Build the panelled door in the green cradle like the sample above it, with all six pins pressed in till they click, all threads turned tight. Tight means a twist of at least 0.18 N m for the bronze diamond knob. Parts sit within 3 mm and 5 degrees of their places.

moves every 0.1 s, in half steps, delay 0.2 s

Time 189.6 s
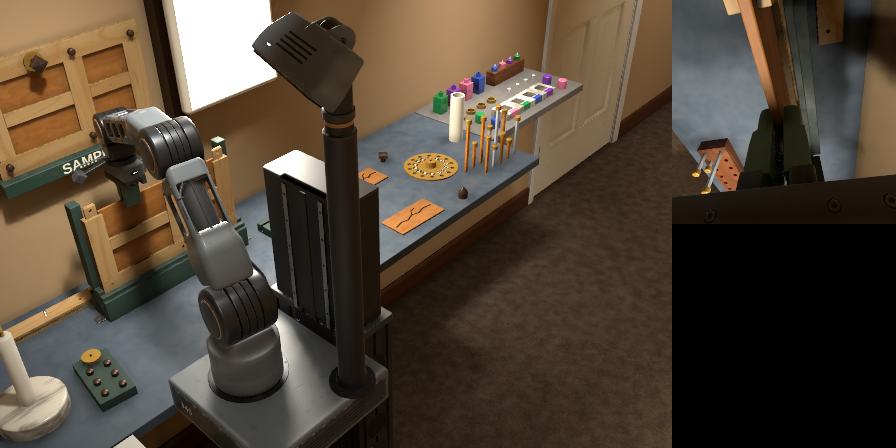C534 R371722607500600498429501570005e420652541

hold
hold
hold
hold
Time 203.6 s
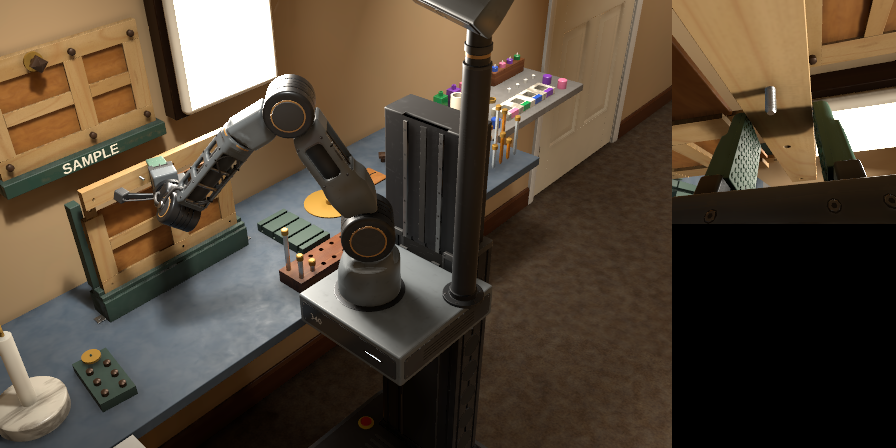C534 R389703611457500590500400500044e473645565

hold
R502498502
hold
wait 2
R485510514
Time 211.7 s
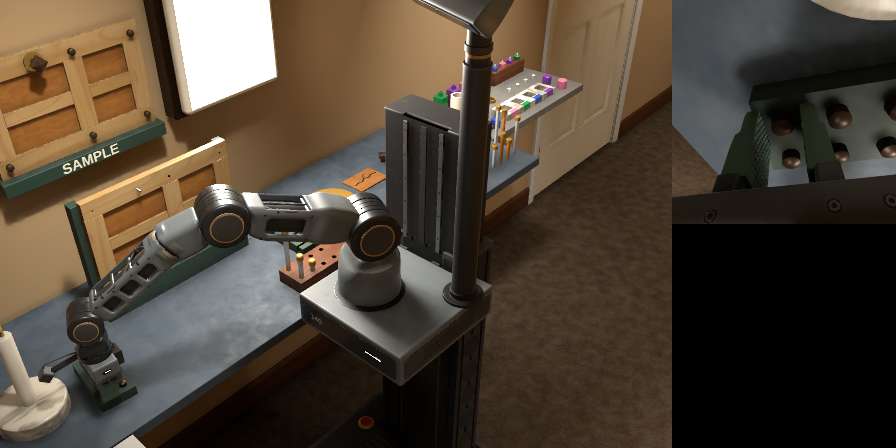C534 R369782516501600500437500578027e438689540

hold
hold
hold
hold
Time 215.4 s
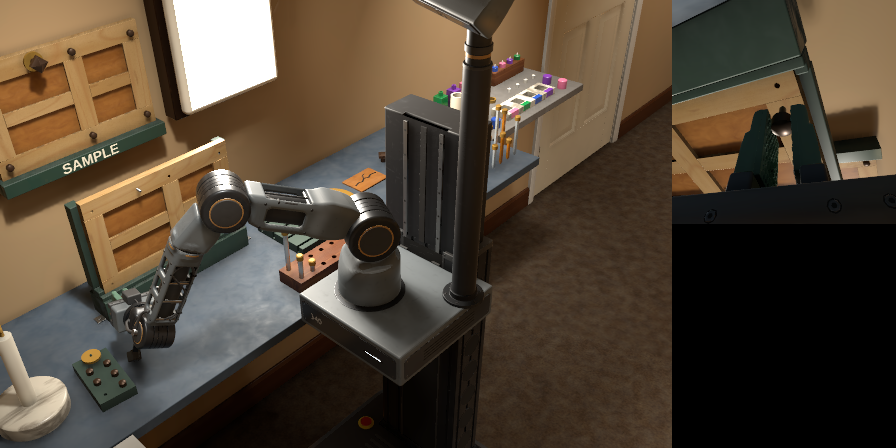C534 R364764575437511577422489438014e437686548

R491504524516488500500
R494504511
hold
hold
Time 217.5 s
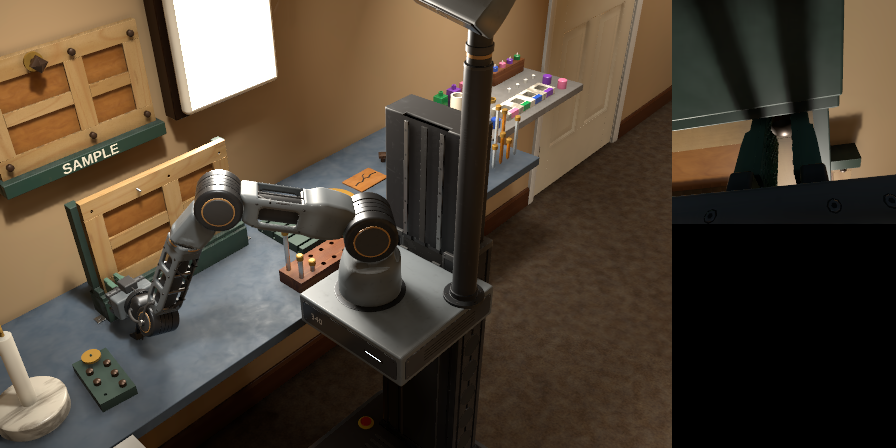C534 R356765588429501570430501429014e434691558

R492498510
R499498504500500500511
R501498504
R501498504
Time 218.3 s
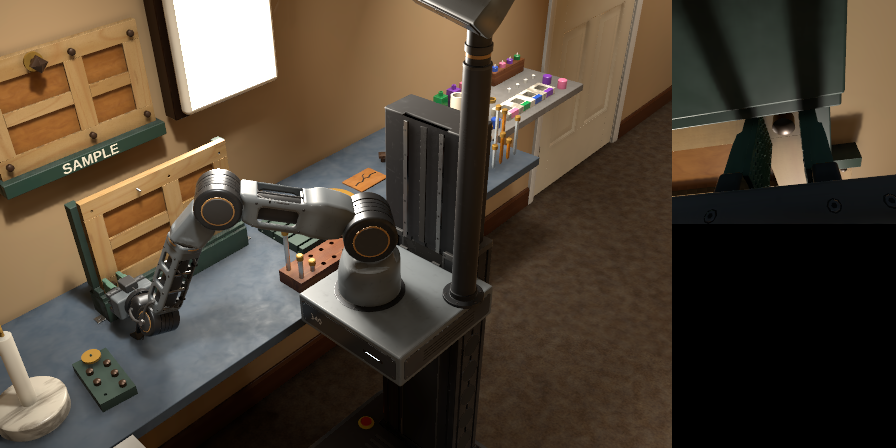C534 R356764588429501570430501429025e434691558

R510502488
R521502475498500498500
R524506458490500494500
R522510452482500485503
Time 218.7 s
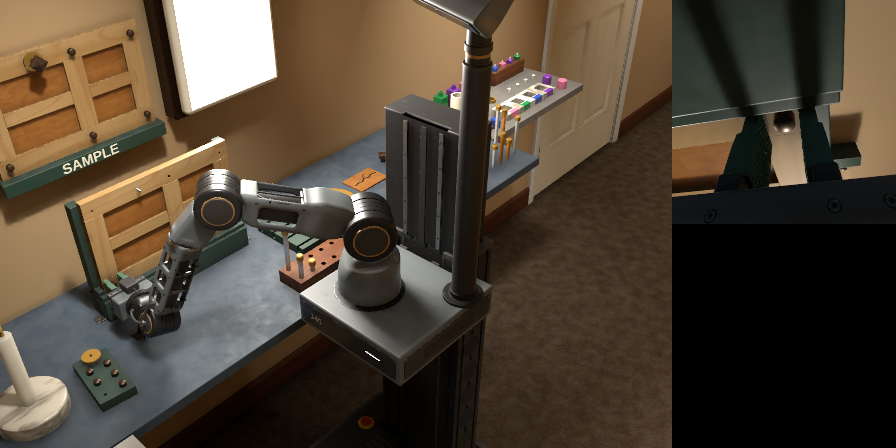C534 R358765586429502570430500429025e434690556

R516514451477502478500
R512512450474502475500
R509512449472502473500
R508510451472502473500
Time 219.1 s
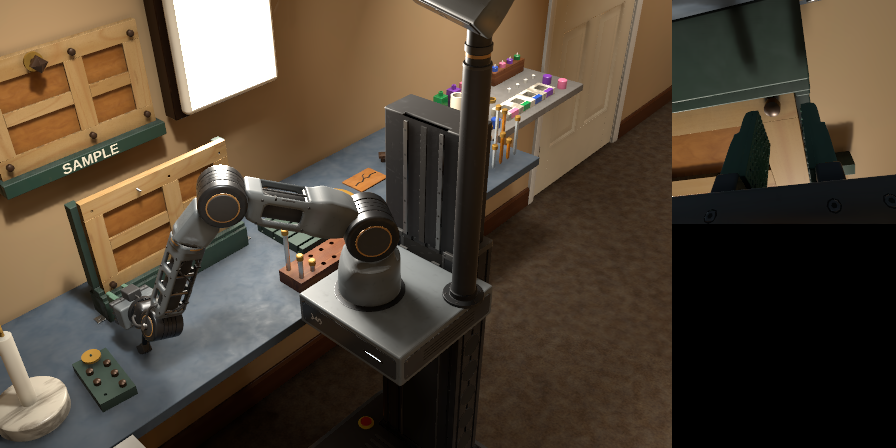C534 R361767576431519569429499429028e437685551

R508508453472502473500
R509506455472502473500
R509504455472502473500
R509504457472502473500
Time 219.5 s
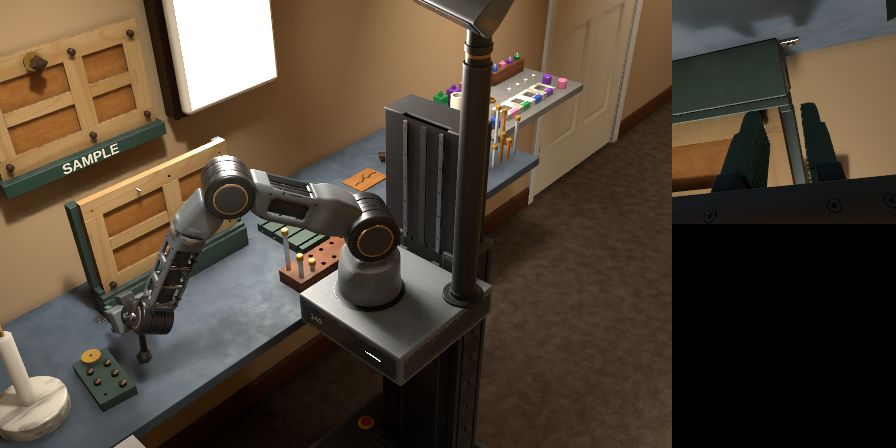C534 R364769565439548563428499431028e442676547

R509502457472502473500
R509500457472502475500
R511500455472502475500
R511500455470502474500
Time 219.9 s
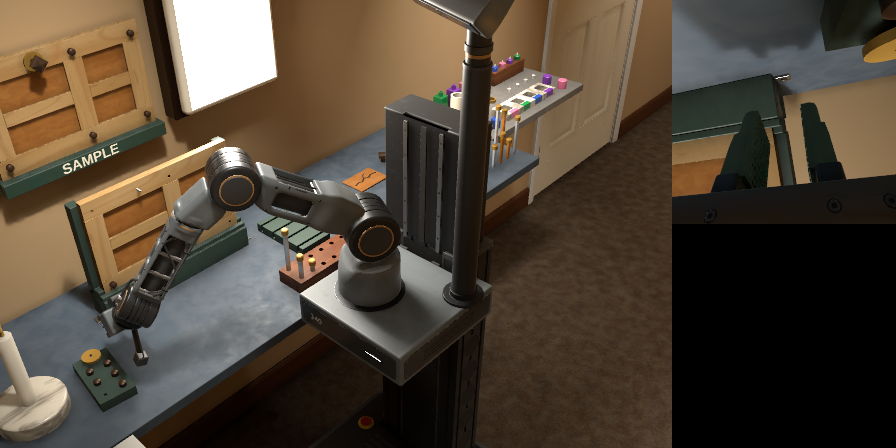C534 R366770556451571551426498432028e445672547

R513498454472502473500
R513496454472502473500
R514496450472504473500
R514496450472504473500
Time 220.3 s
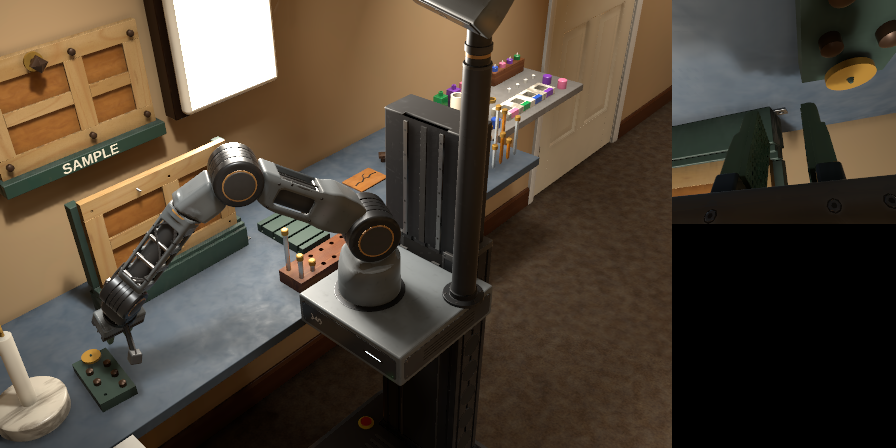C534 R368769546467588535425498434028e446670547

R517494445472502473500
R518492443472502473500
R519494437472502473500
R518496435472502475500
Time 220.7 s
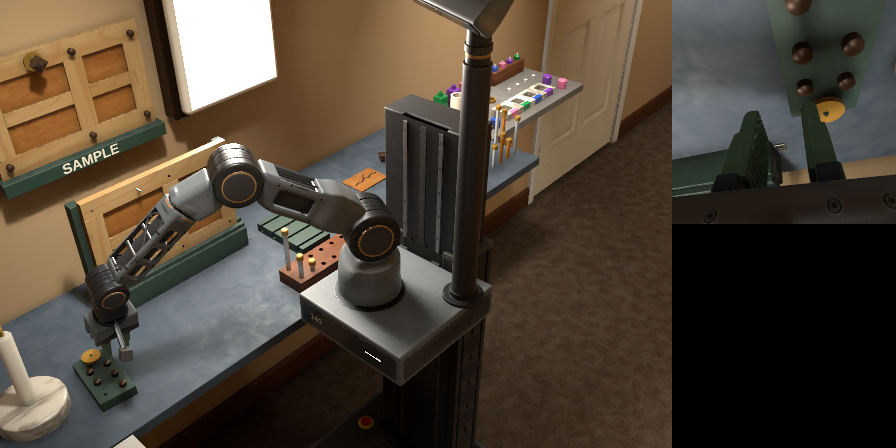C534 R371768534486598516423499436028e446671546

R517502447479502480500
R512506463487502486500
R508508480492500493500
hold
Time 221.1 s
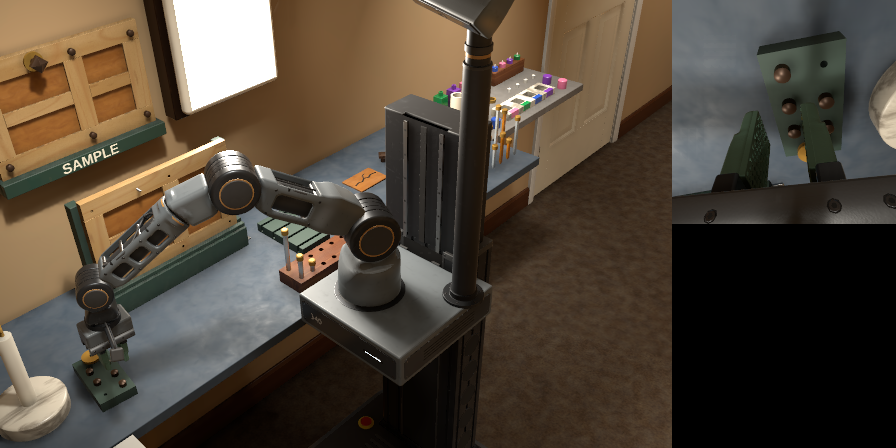C534 R374767524499600502422501437028e444674545

hold
hold
R500526502500502500500
R502550502
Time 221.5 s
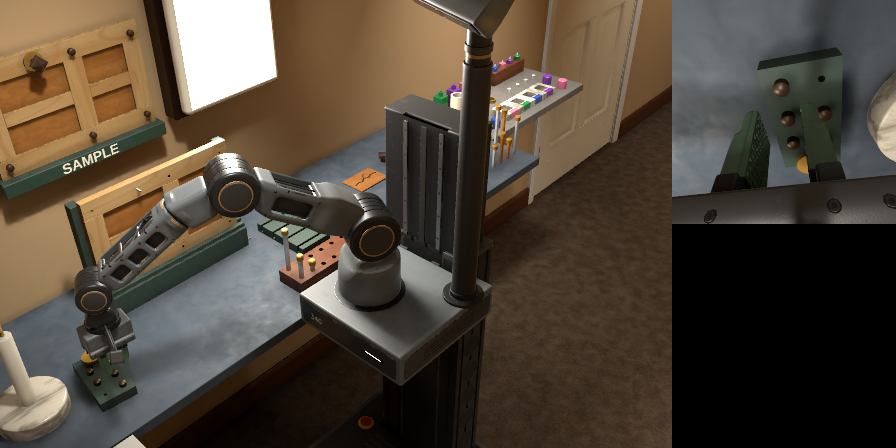C534 R375768522501600500422500437028e444675545

R502552502
R500538500
R500532500
R500530500
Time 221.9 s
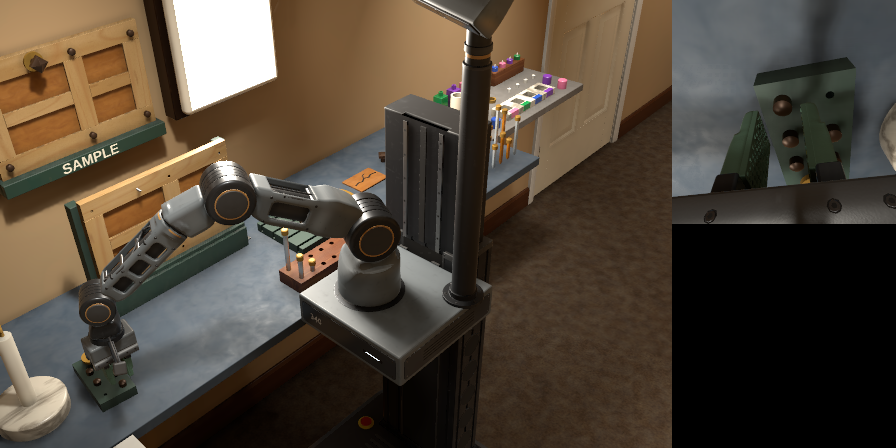C534 R375777522501600500422501438028e442679544

R500520500
hold
hold
R500500500502500500471
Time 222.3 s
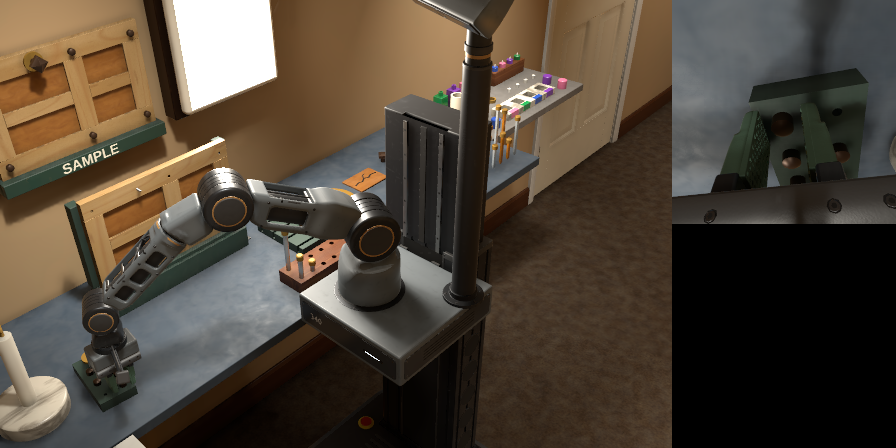C534 R375782522501600500422500438028e440682543

hold
hold
hold
hold
hold
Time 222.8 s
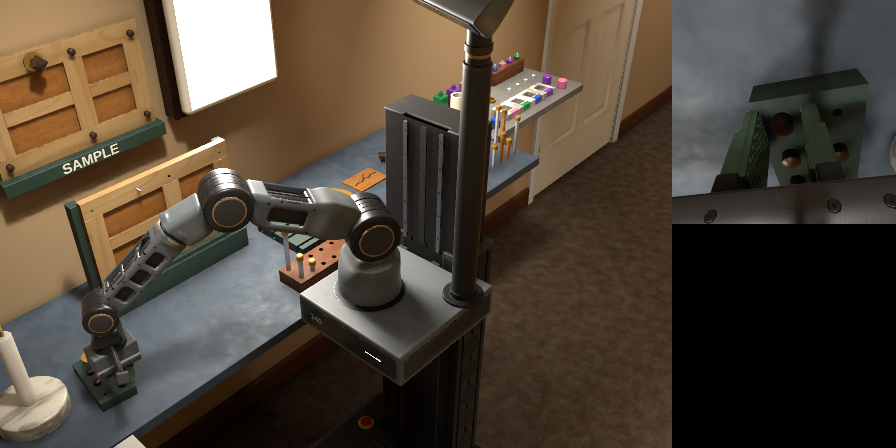C534 R375782522501600501422501437028e440682543

hold
hold
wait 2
R500482500
R503464503
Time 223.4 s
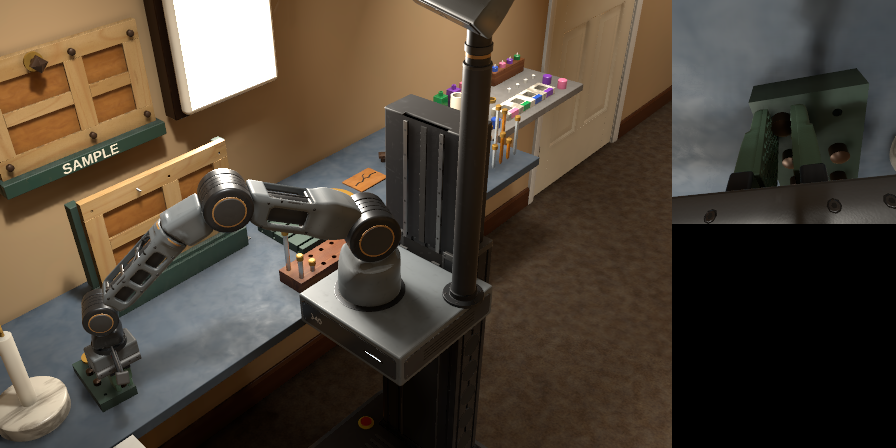C534 R375782522501600501422501437014e440682543

R509450521507502503500
R518448543514502507500
R525460568523502513500
R533476587532502517500
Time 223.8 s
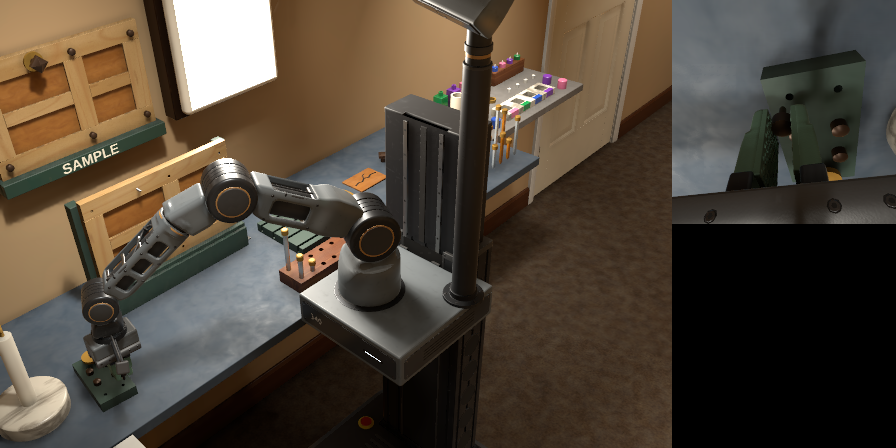C534 R376774525499600504421502438014e442678544

R534488591537502519500
R533492587537502519500
R530494581535500521500
R528494580535498521500
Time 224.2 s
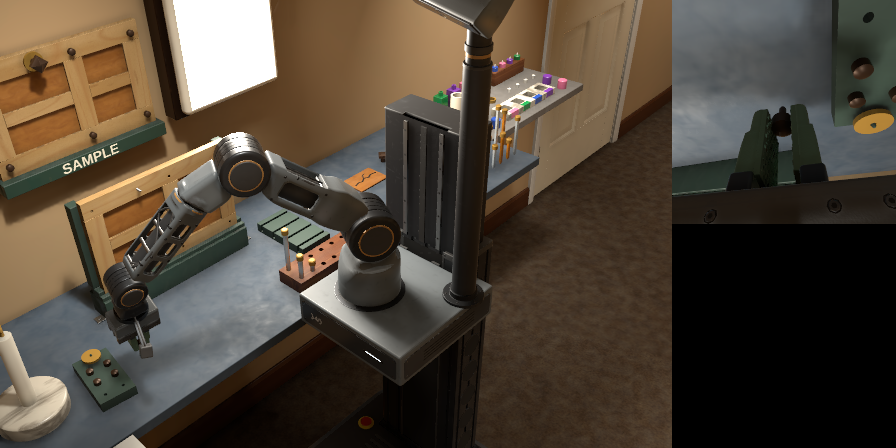C534 R383769543487596526420506440014e450666548

R525494578535496521500
R522494575536496523500
R522492573534496523500
R522492573532496524500
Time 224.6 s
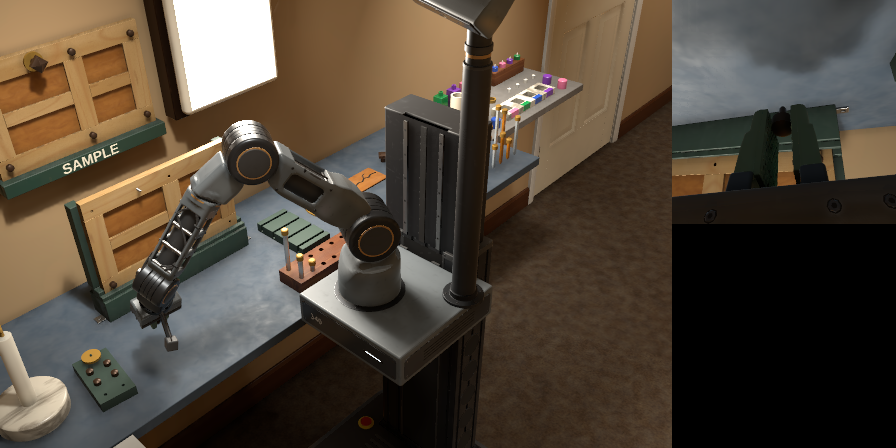C534 R390768561470581551420509440014e454660550

R522492573532494526500
R520492573532492526500
R520492571530492526500
R518492574528492527500
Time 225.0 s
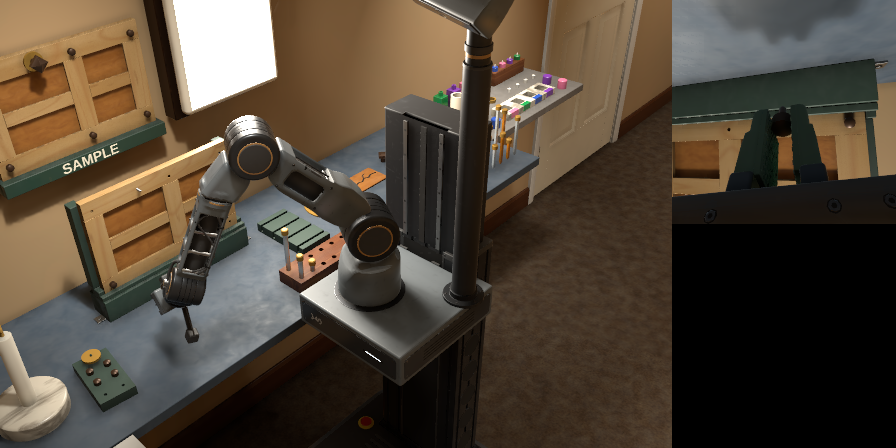C534 R394766575457563564421509439014e455659552

R516492574528492527500
R517490576529492529500
R516492581527490531500
R512494581525490529500
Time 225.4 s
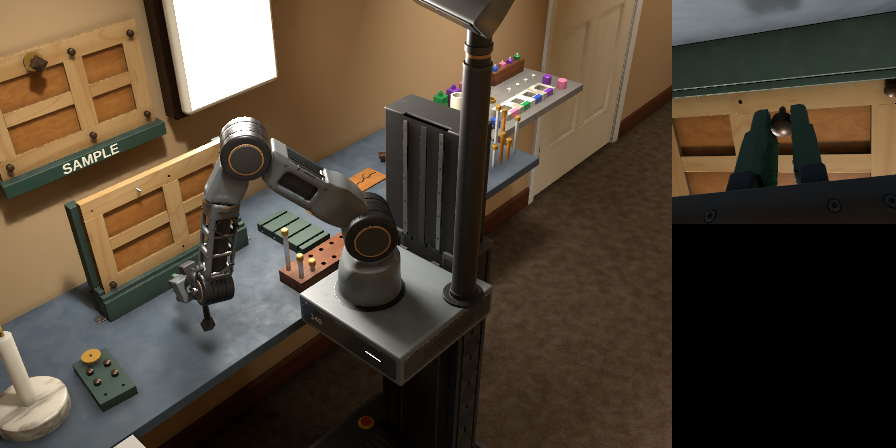C534 R398764593441535573424506435014e449664559

R507498589523490530500
R501500590523490530500
R493504571517492523500
R488508548512496516500
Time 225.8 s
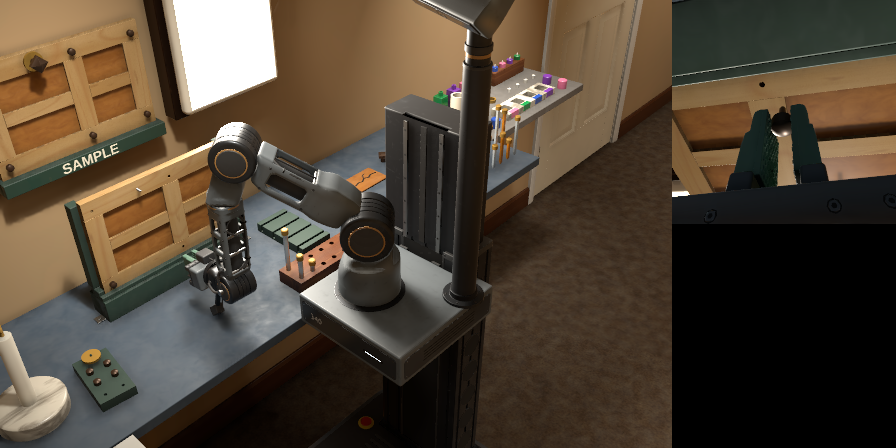C534 R400763609432512572428502431014e443671570

R491506524
hold
R498500500
R500500498500500500500
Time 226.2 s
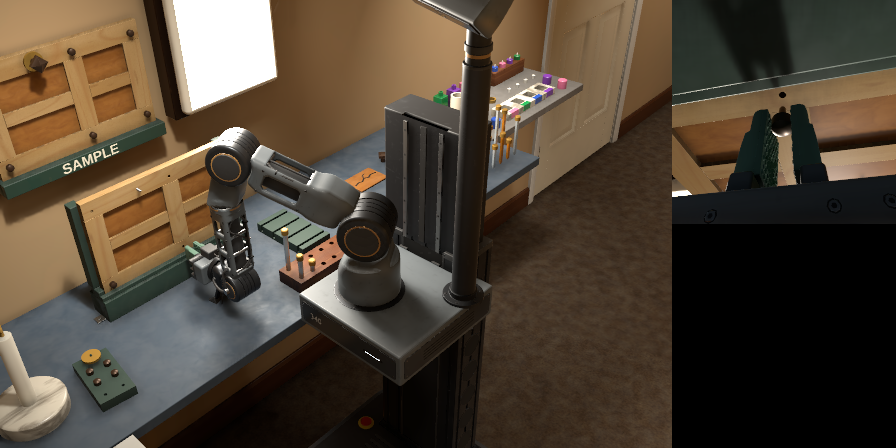C534 R398764618429500570430500429014e440680581

R498500500
R490500510
R480500521500498500500
R478500523
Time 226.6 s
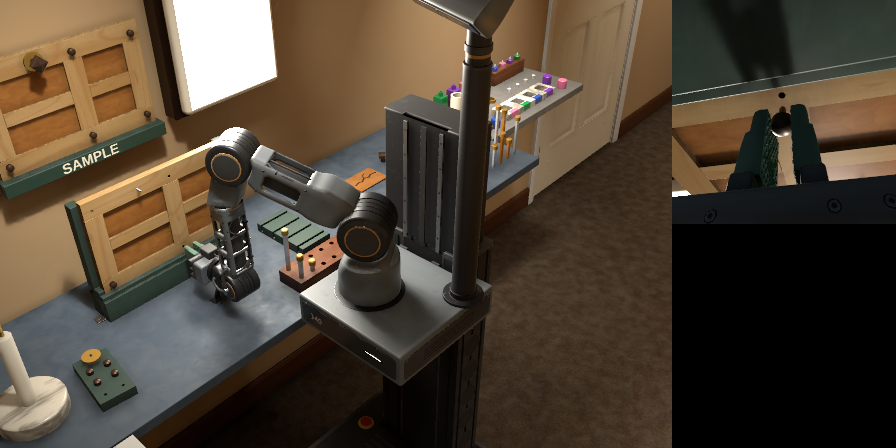C534 R397764619429500570430500429014e440680582

R483500518
R492500508
hold
hold
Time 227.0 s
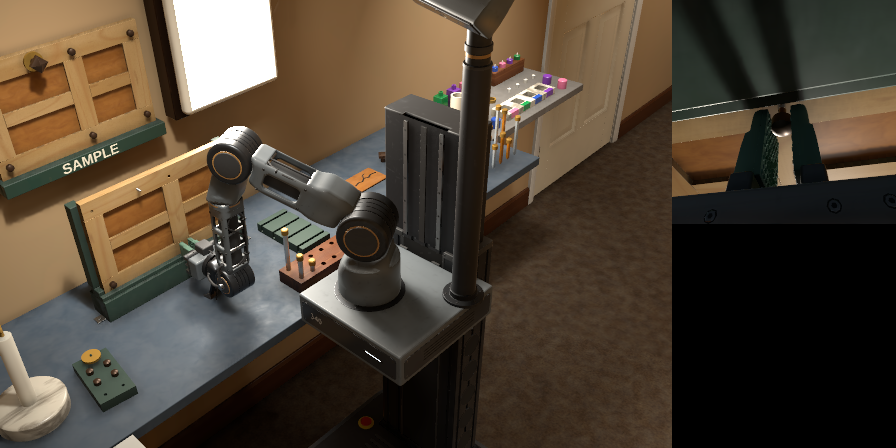C534 R394765622428500570430500428014e441680584

R493500506
R486500511
R483500516
R483500516
R481500516
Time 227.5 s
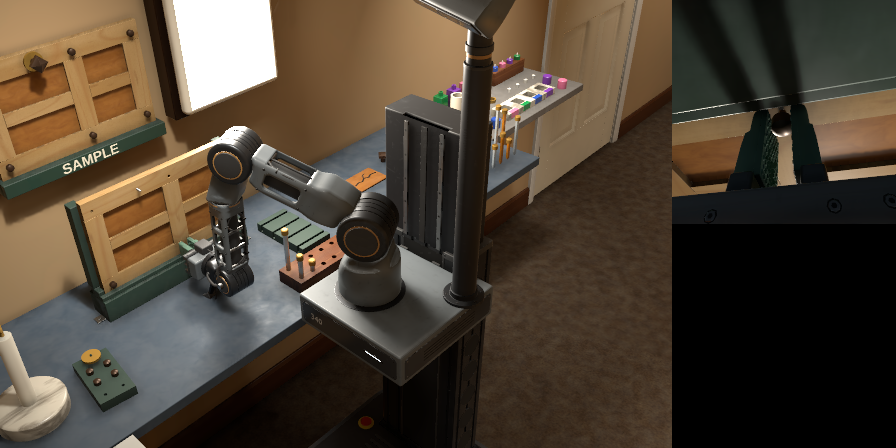C534 R393765623429500570430500429014e441681585

R476500522
R478498521
hold
hold
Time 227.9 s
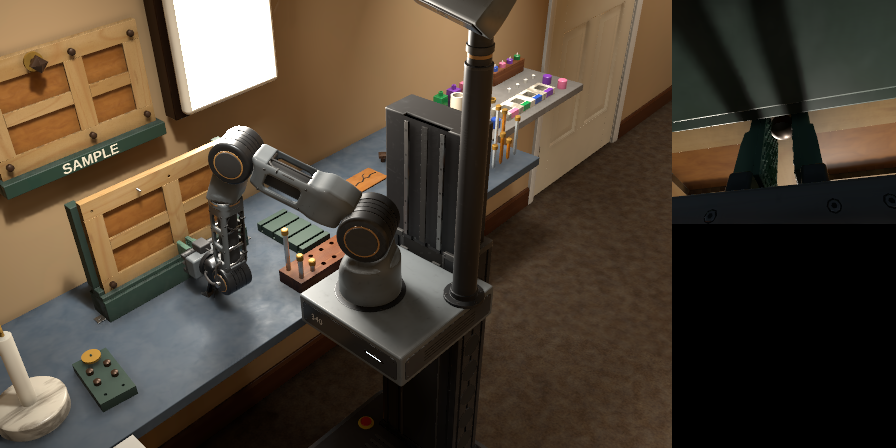C534 R392765624428501570430500428015e441681586

R490498508
R496498501500500502510
R498498500
hold
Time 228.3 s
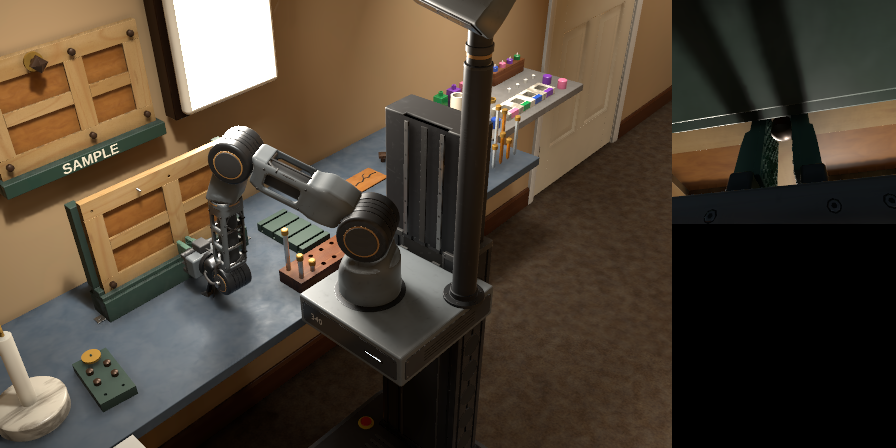C534 R392765624429501570430500429014e441681585

R498498500
hold
hold
hold
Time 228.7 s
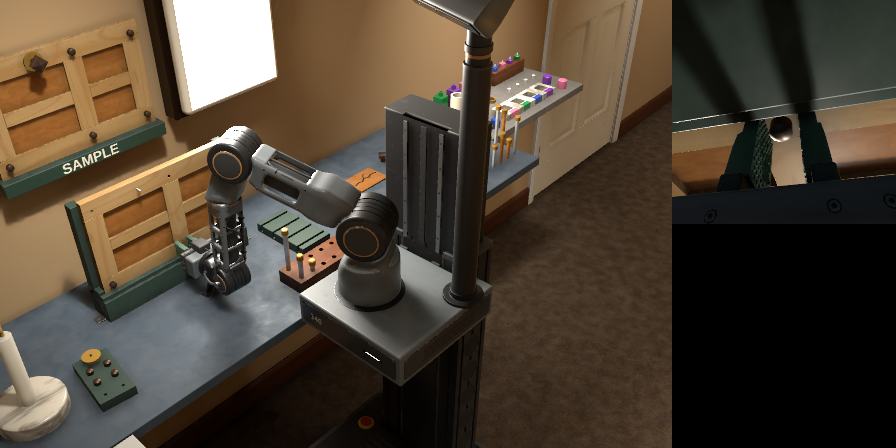C534 R392765624429500570430500429024e441681585

hold
R514496489
R525494476
R522496477
R510500490
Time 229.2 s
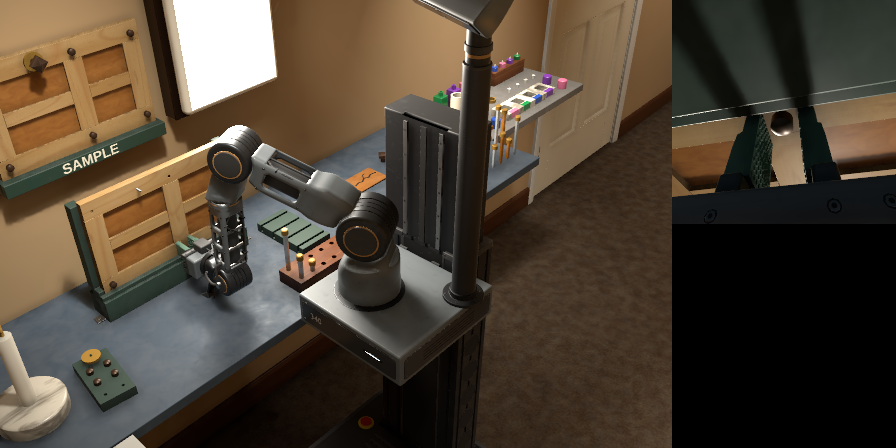C534 R393764623429500570430500429024e441680585

hold
hold
R500500500500500498475
hold
R500500500500500500500
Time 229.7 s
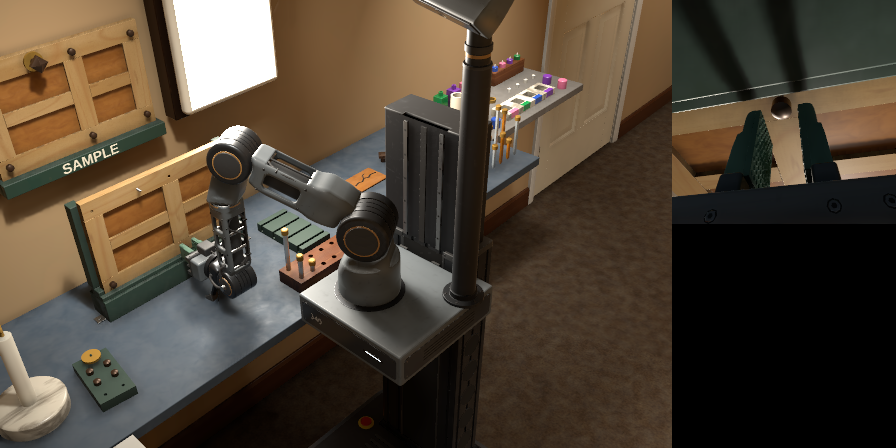C534 R395764620429500570430500429024e441679583

hold
hold
hold
hold
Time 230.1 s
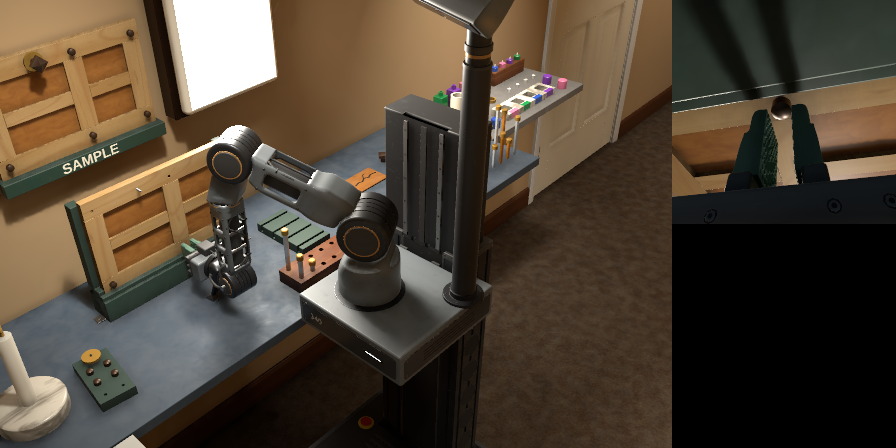C534 R395764620429501570430500429011e441679583

hold
hold
hold
R492498508
R483498516
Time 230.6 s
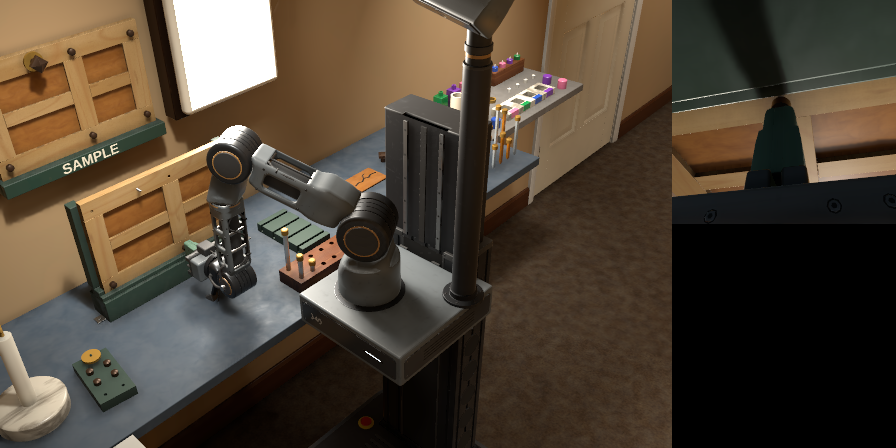C534 R395764620429501570430500429000e441679583

R480500521
R475500526
R475500526
hold
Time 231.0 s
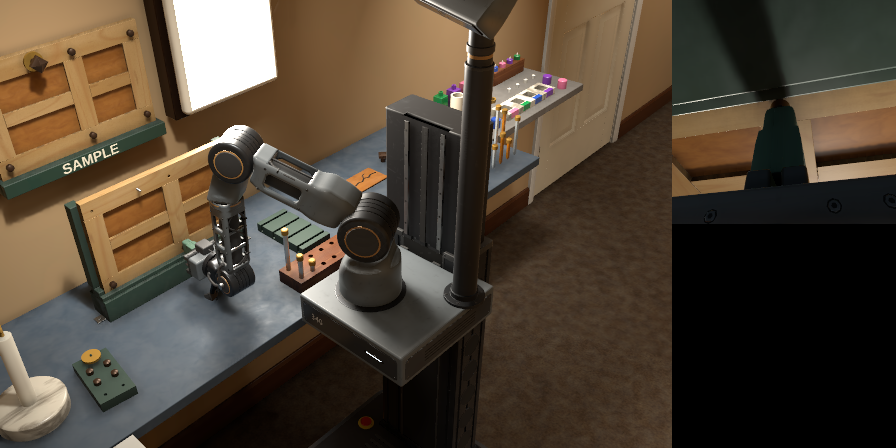C534 R393764622428501570430500428000e441680584

R482502520
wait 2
R489502515
R497502505
R510504490
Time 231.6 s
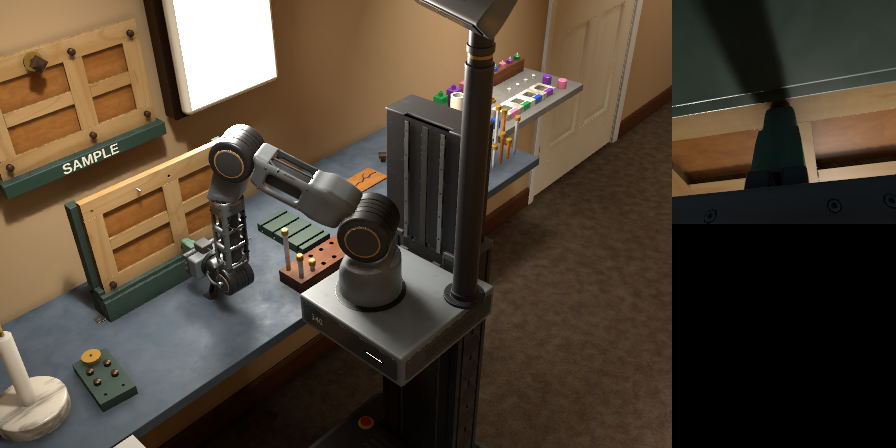C534 R393764622428501570430500428000e441679584

R521504467500502498528
R518504431497500495500
R501506403494500489500
R488508390493502485500
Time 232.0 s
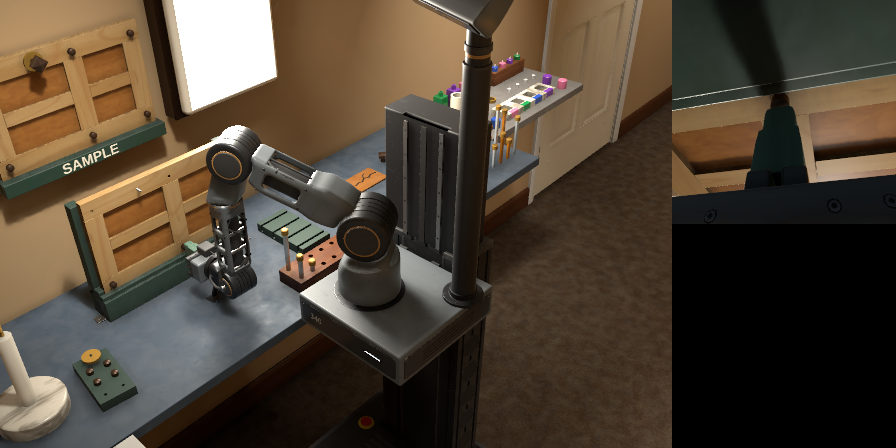C534 R397764615429503570430500429004e440678579

R480508392493504485500
R477508394490504484500
R475506395488504482500
R473504395486504483500
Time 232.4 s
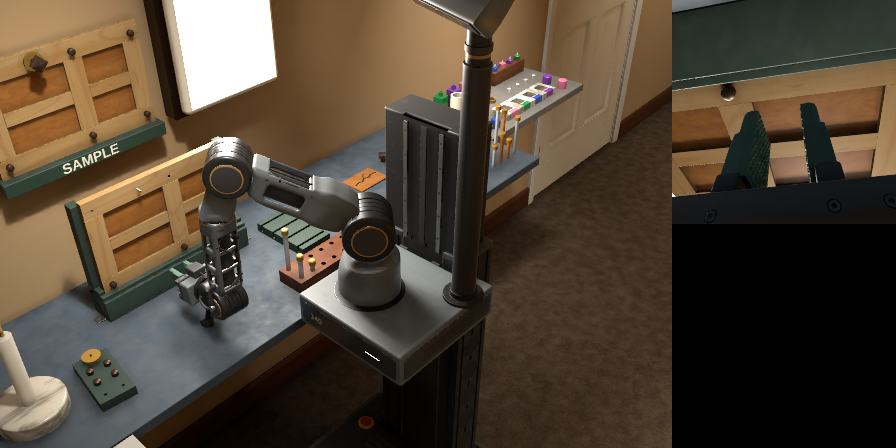C534 R393766592431515571429504430028e441675558

R473504395484504485500
R471502396484504485500
R469500396484504485500
R469498394482504485500
